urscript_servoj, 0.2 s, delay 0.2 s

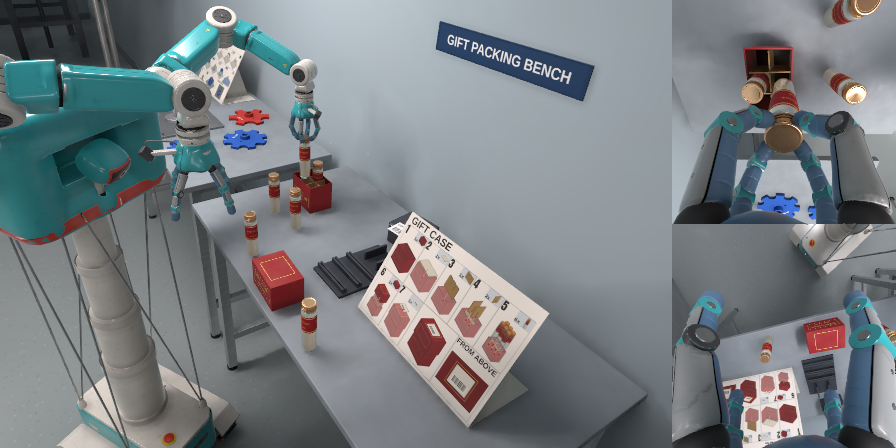R joints 124 31 -104 76 -49 79 148, 468 -37 416, 0 0 -100, 0 100 0, 126, tips 0 -73 123, 72 0 123, 0 72 123, -72 0 123. L joints 49 116 -73 100 -69 66 -80, 293 629 262, 1 0 -100, 27 -96 0, 29, tips 0 21 123, 21 0 123, 0 -22 123, -21 0 123. Torso joints 605. Base. Camera 1081 -639 916, -38 74 -56, 88 48 4
servoj([2.1584, 0.5424, -1.8067, 1.3189, -0.8467, 1.3848, 2.5909]) # right
rq_move(0) # right
set_thumb([0.000, -0.073, 0.123]) # right
set_index([0.072, 0.000, 0.123]) # right
set_middle([0.000, 0.072, 0.123]) # right
set_ring([-0.072, 0.000, 0.123]) # right
servoj([0.8521, 2.0258, -1.2660, 1.7444, -1.2119, 1.1502, -1.4035]) # left
rq_move(197) # left
set_thumb([0.000, 0.021, 0.123]) # left
set_index([0.021, 0.000, 0.123]) # left
set_middle([0.000, -0.022, 0.123]) # left
set_ring([-0.021, 0.000, 0.123]) # left
set_torso([0.605])
set_base([0.000, 0.000, 0.0000])

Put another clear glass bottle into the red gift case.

servoj([2.1588, 0.5443, -1.8068, 1.3221, -0.8469, 1.3837, 2.5918]) # right
servoj([0.8467, 1.9944, -1.2674, 1.7000, -1.2141, 1.1592, -1.4292]) # left
rq_move(226) # left
set_thumb([0.000, 0.008, 0.118]) # left
set_index([0.005, 0.001, 0.115]) # left
set_middle([-0.002, -0.005, 0.115]) # left
set_ring([-0.003, 0.000, 0.115]) # left
set_base([0.000, 0.000, 0.0002])
